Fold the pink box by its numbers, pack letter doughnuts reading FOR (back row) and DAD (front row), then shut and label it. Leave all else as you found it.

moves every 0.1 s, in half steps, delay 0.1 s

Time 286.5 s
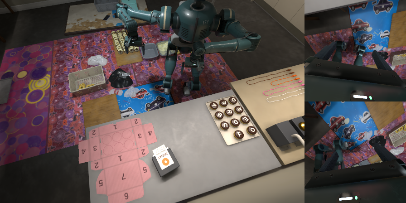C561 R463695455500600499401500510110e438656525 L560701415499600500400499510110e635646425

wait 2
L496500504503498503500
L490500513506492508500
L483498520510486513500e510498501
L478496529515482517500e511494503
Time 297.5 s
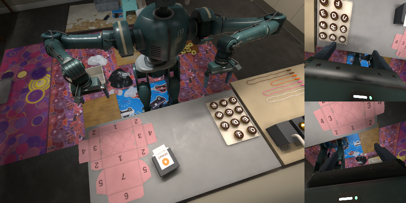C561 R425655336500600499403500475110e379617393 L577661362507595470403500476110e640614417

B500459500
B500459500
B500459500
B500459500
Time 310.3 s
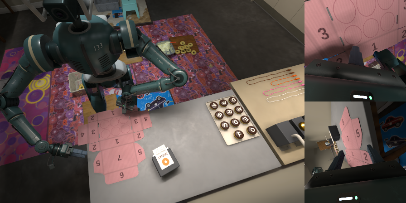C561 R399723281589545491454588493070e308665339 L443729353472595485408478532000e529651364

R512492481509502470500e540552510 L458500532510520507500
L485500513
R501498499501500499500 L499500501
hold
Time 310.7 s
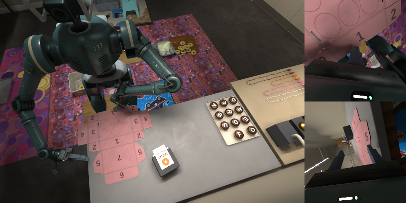C561 R402722277597524492476597502070e316677342 L433729360466594497415470544000e523653358

R500500500500500500500
hold
hold
L500512500
L500528500
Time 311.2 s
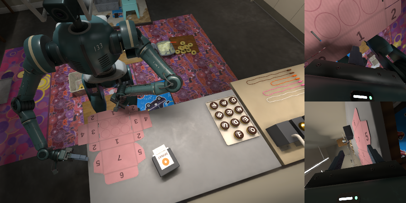C561 R402722278597524492476597502070e316677342 L433729360465594497415470544000e523653359

L501538499
L501538496
L503532494
L503526494
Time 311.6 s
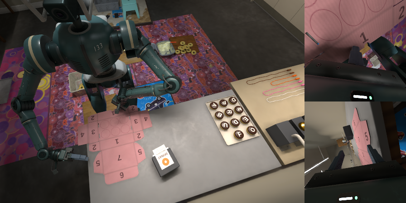C561 R402722278597524492476597502070e316677342 L433736360465594497415470544000e522656360

R516500498 L501516496
R540502496e525518497
R569502494e542526491
R588504492e552524483
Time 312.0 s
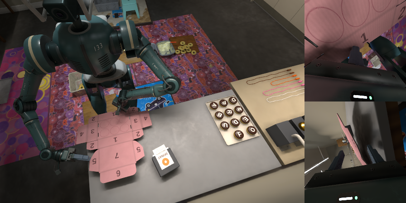C561 R408722277597524492476597502070e318678341 L433739359465594497415470544000e521658360

R586502494e550516479 L503484489496500493500
R571502496e542510482 L505462472488498486500
R542500496 L503452450474490484500
L503458431459480485500e483504486
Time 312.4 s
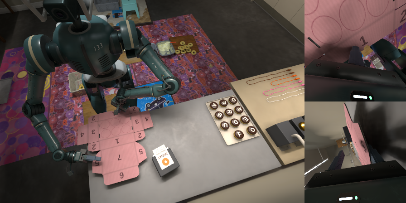C561 R424723276597524492476597502070e328682337 L434734355471595491413478544000e520656358

L501474424445470491500e482530499
R500500500 L498490426439466500500e478554515
L498500432438464504500e475568523
R500500500 L499502435438464504500e467572523
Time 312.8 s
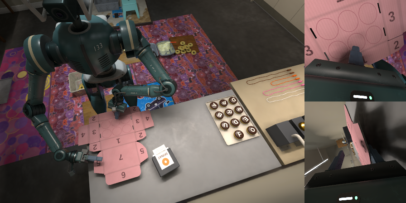C561 R425723276597524492476597502070e330682337 L434729339482585450404497529000e517661358

L499512452451472505500e467560521
L499528472469484504500e473544516
L501536487484492502500e483528512
L500532497
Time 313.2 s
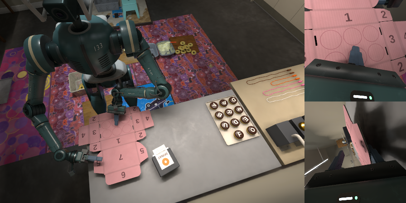C561 R425723276597524492476597502070e330683337 L434733331491565425401500512000e510673362

R497494503494496494500 L500526500
R495484509484490488500 L503524503
R490474516473482479500
R486466523464476474500
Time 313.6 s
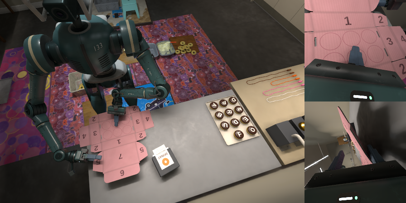C561 R424721277598518495482598493071e330684338 L433734330491562422401499511000e509675363

R484462531457474473500
R484460537454474476500
R484460543450474480500
R484462548449476484500e482494505
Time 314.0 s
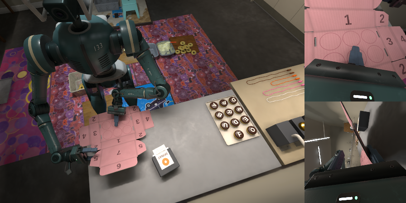C561 R421713284599500511504592461071e333686340 L433734330491562422401499511000e509675363

R483468556446480487500
R482472560445486491500
R482478565445490494500
R482482568443492496500
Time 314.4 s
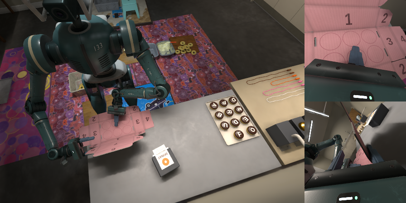C561 R417706296597500524518569429071e327686343 L433734330491562422401499511000e509675363

R483488570442494497500e446490542
R483492570443494498500e446484542
R480500573443492501500e447482544
R479510574442492503500e450480546
